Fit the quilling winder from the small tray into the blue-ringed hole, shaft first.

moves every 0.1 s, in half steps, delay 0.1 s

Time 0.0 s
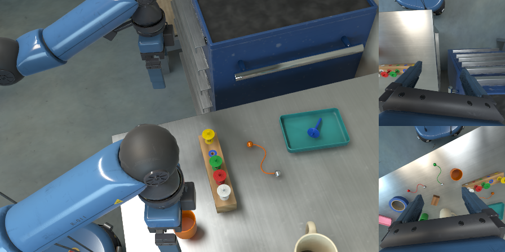C554 R475670317500600500501500600094e402635294 L463681417500600500501500600094e389644396

hold
B499503499
B498512496
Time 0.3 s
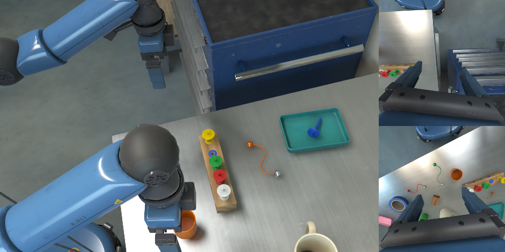C554 R475670317500600500501500600094e402635295 L463681417500600500501500600094e389644397

L499500502 B496523492
B495533488
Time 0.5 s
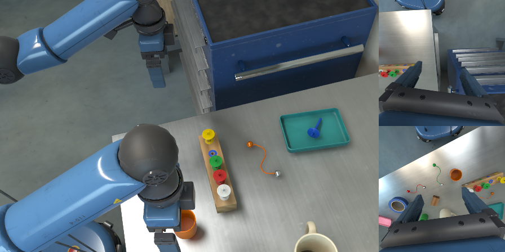C554 R474670319500600501502499600094e401635299 L463680419500600501502499600094e389644401

B493540486
B493544485
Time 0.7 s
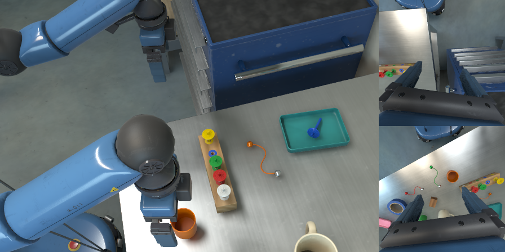C554 R472670325500600500504500600094e399635306 L464680425500600500504500600094e389644408

B493544484
B494540485
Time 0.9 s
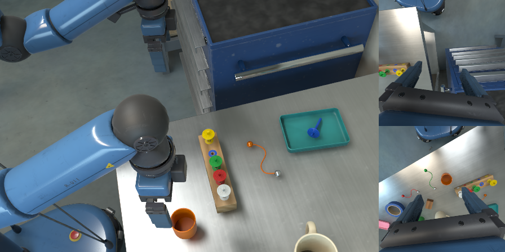C554 R470670333500600500506500600094e396635314 L464681434500600500507500600094e389644417

B494534487
B496525490
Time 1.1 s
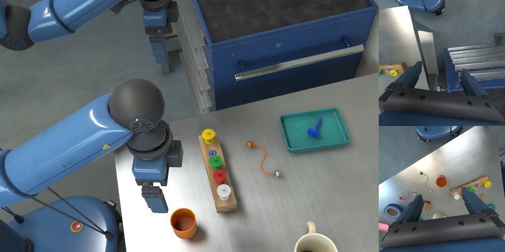C554 R469670339500600500508500600094e395635321 L465681439500600500509500600094e389644423

B498514494
B499506496
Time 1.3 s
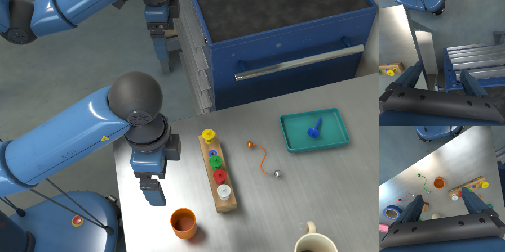C554 R468670341500600500510500600094e394635324 L465681441500600500510500600094e390644426

B500509488
B500519474
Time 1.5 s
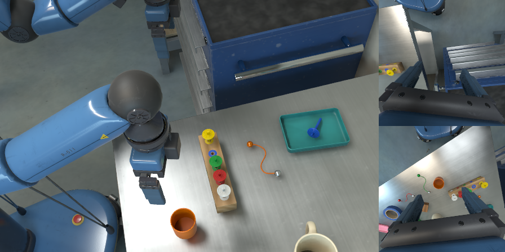C554 R468670339500600500511500599094e393635324 L467681439500600500511500599094e391644427

B501529460
B502538449
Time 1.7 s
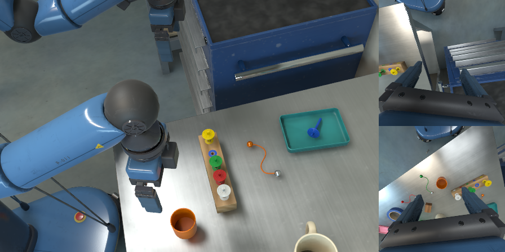C554 R467670335500600501517499599094e391635326 L471680436500600501517499599094e395644429

B503546440
B503550433
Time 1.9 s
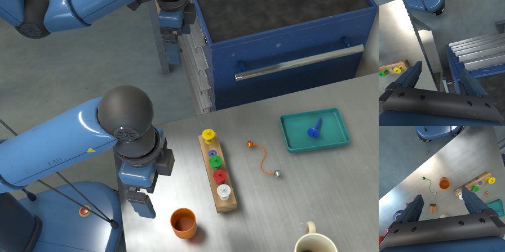C554 R465670334500600500523500597094e390635328 L476680434500600500523500597094e398644431

B504552429
B504552428
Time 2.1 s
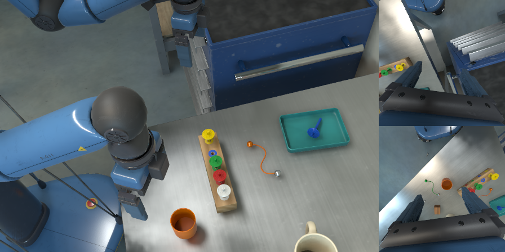C554 R463670333500600500533500594094e387635333 L484681431500600500534500594094e406644434

B504549432
R500500497 B504544438
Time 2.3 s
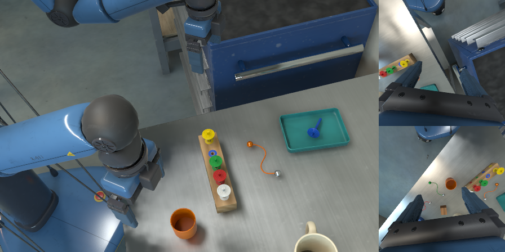C554 R460670329500600500544500590094e385635338 L492681424500600500544500590094e414644437

B503538447
B501530458
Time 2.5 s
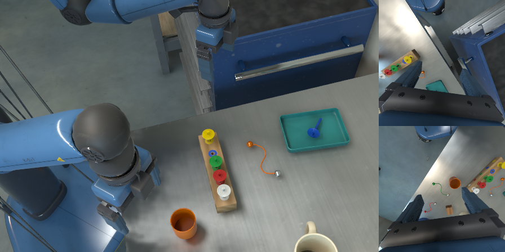C554 R457670326500600500553500585094e383635344 L499681417500600500553500585094e426644438

B500521471
B500510486
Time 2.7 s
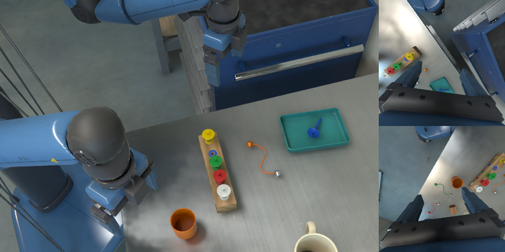C554 R456670325500600500556500583094e383635346 L502681414500600500557500582094e428644438

hold
B500500499
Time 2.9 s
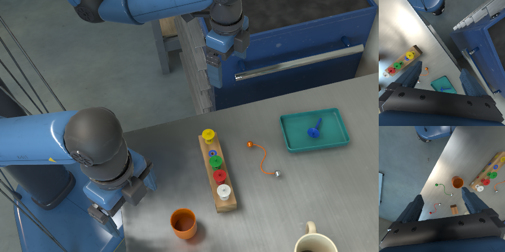C554 R456670325500600500558500582094e382635347 L503681414500600500558500582094e430644438

B500501497
B500503496
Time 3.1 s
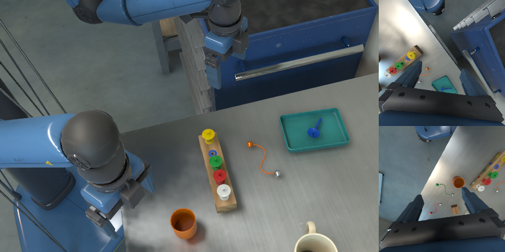C554 R455670324500600500558500582094e382635347 L502680412500600500558500581094e430644438

B500504496
B500505494
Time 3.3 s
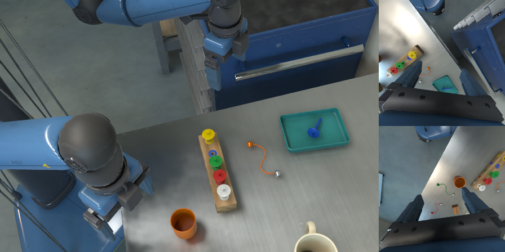C554 R454670324500600500559500581094e382635347 L503681412500600500559500581094e431644438

B500506493
B500507492
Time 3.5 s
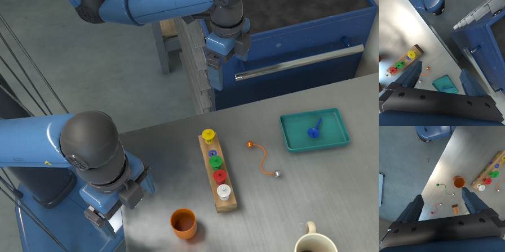C554 R455670324500600500559500580094e382635348 L504681411500600500560500580094e432644438

B500507490
B500507489
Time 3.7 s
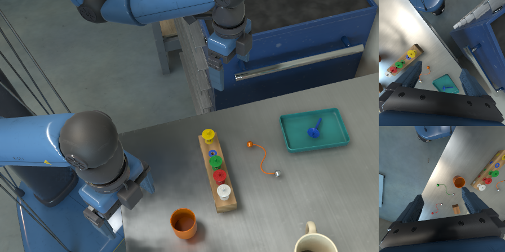C554 R454670323500600500561500579094e382635349 L504681410500600500561500579094e433644438

B500508489
B500509488
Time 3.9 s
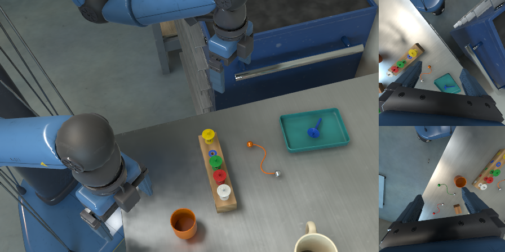C554 R453670323500600500562500578094e382635350 L505681409500600500562500578094e434644438

B500510487
B500510487
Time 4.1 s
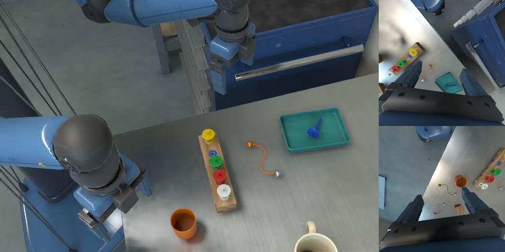C554 R452670323500600500564500577094e382635351 L506681408500600500564500577094e436644438

B501510486
B501510486
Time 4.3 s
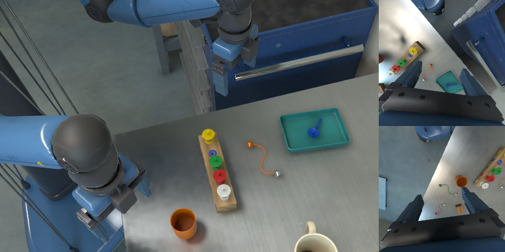C554 R452670323500600500565500576094e382635351 L507681407500600500565500576094e437644438

B500510486
B500510485
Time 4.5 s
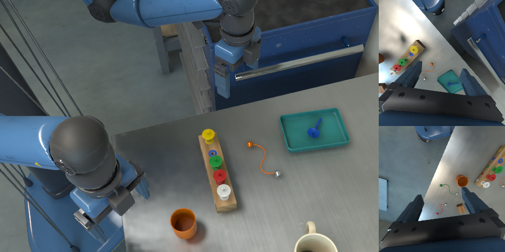C554 R451670322500600500566500575094e382635352 L508681405500600500566500575094e438644438

B500511485
B500511486
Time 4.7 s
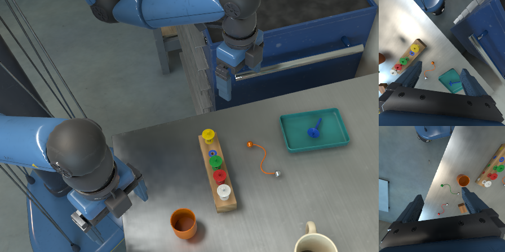C554 R450670321500600500568500573094e381635353 L509681403500600500568500573094e440644438

B500511486
B500510486
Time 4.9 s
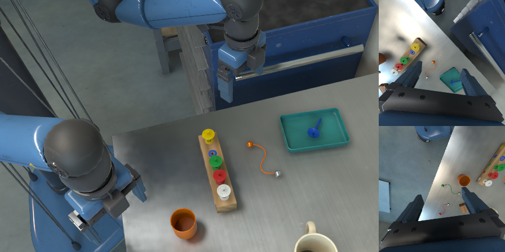C554 R450670321500600500570500572094e381635355 L510681401500600500570500572094e442644438

B500510486
B501509487
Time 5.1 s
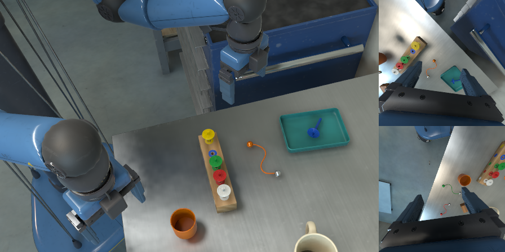C554 R449670321500600500572500570094e381635356 L511681399500600500572500570094e444644438

B501509488
B500509488
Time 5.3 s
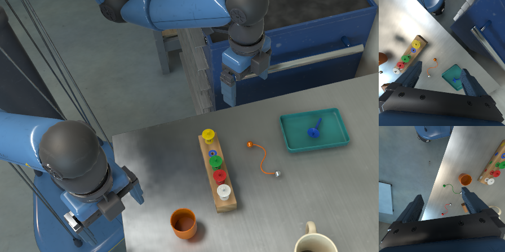C554 R448670320500600500573500568094e381635357 L512681398500600500573500568094e446644437

B500508489
B500507490
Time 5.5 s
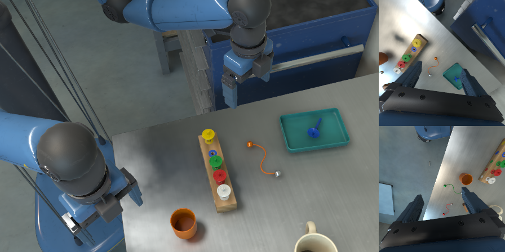C554 R447670320500600500574500567094e381635358 L513681396500600500574500567094e448644437

B500506491
B500506492
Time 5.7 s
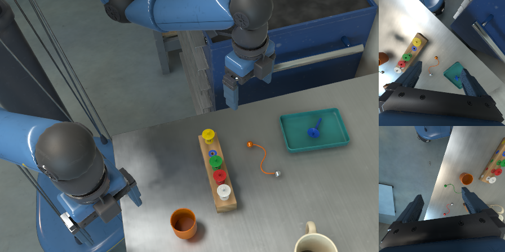C554 R447670320500600500575500566094e381635358 L513681395500600500575500566094e448644437

B500505493
B500504494
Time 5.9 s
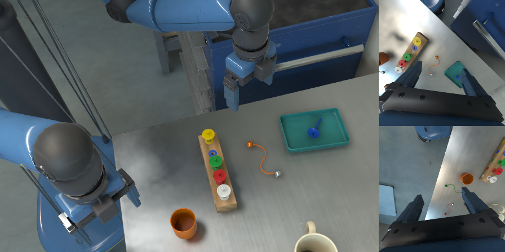C554 R446670320500600500576500565094e381635359 L514681394500600500576500565094e449644437

B500503496
B500503497
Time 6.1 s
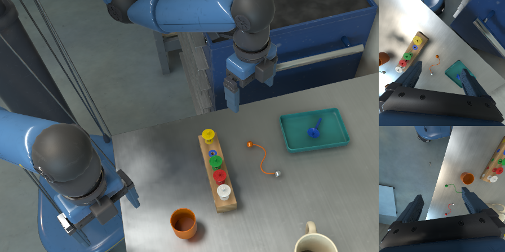C554 R446670320500600500576500565094e381635360 L514681394500600500576500565094e450644436

hold
hold
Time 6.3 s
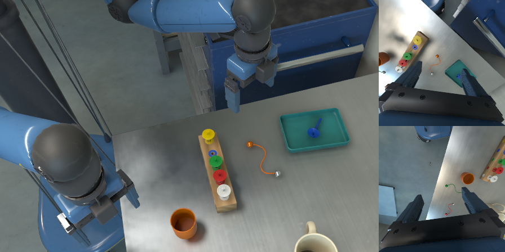C554 R446670320500600500576500565094e381635360 L514681393500600500576500564094e450644436

hold
hold
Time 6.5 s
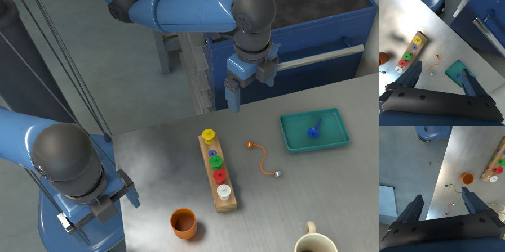C554 R446670320500600500576500565094e381635360 L514681394500600500576500564094e450644436

hold
hold
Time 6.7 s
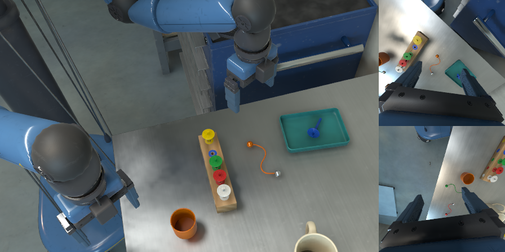C554 R446670320500600500576500565094e381635360 L514681393500600500576500564094e450644436

hold
hold
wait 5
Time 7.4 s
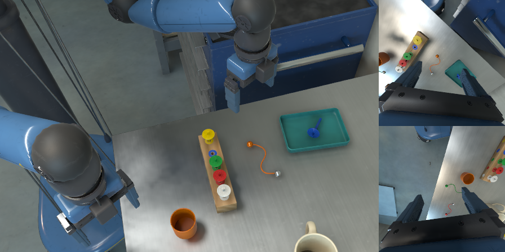C554 R446670320500600500576500565094e381635360 L514681393500600500576500564094e450644436

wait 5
L503500500500502500473
L514504495502512494500
L529508491504524488460
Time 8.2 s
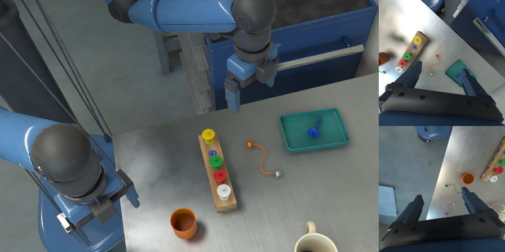C554 R446670320500600500576500565094e381635360 L514681393500600500577500564094e450644436

L543520484508538481460
L556534481512550477460
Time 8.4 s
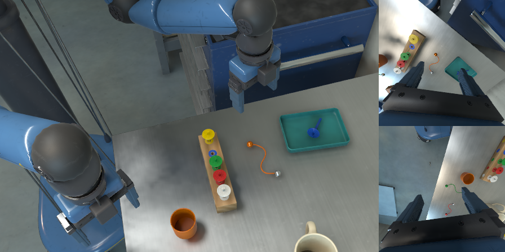C554 R446670320500600500576500565094e381635360 L518682392506600502584494554070e451643435

L564548480517560473460
L568558480521564471466
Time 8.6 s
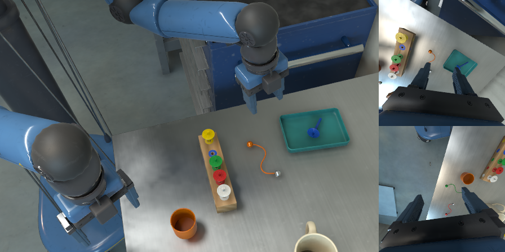C554 R446670320500600500576500565094e381635360 L523685390513599504590486540048e452643434

L569564483526564472500
L567566487527562473500
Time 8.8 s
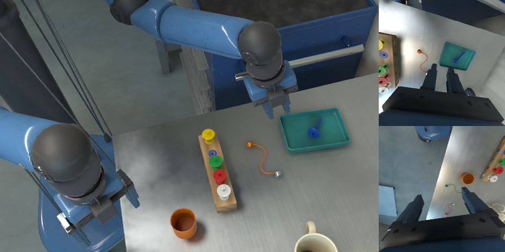C554 R446670320500600500576500565094e381635360 L533694388528596508595472510014e453641431

L559564491528554476500
L549556494524542480500
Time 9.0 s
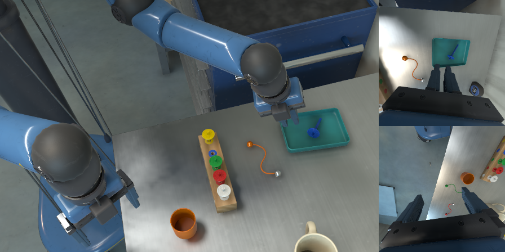C554 R446670320500600500576500565094e381635360 L538699387536593510593465491014e454641430

L534544497517528487500
L522530501507516493500
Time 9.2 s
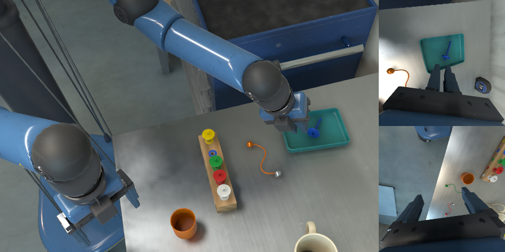C554 R446670320500600500576500565094e381635360 L544706386544589513587460472014e456639428

L510516500502506497500
L502504501
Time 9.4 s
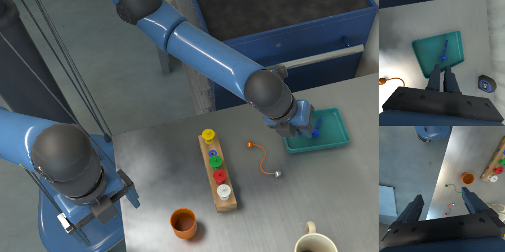C554 R446670320500600500576500565094e381635360 L547710386548587513584459465014e458637426

hold
hold
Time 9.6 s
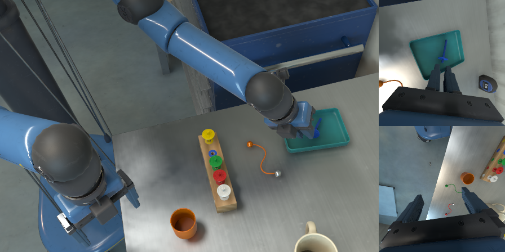C554 R446670320500600500576500565094e381635360 L547710386548587513584459465014e458637426

L508512503500502500500
L516526505500504500500
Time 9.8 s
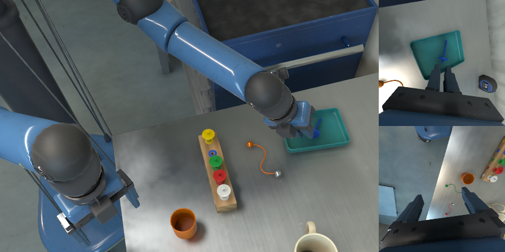C554 R446670320500600500576500565094e381635360 L547710386548587513584459465014e459637426

L518530506500504500500
L516524505
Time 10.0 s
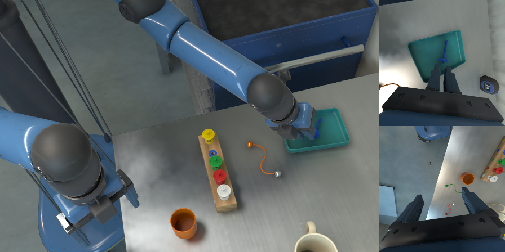C554 R446670320500600500576500565094e381635360 L548713387548587512584459463014e460636426

L510518503
L506512502
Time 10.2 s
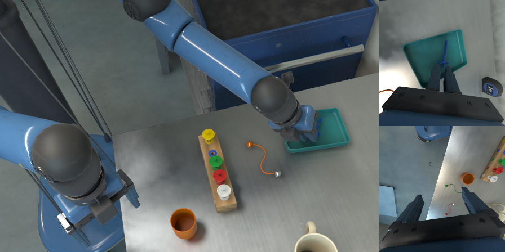C554 R446670320500600500576500565094e381635360 L550716387548587512583459463014e463634425

L504506501
L503502500500500500486
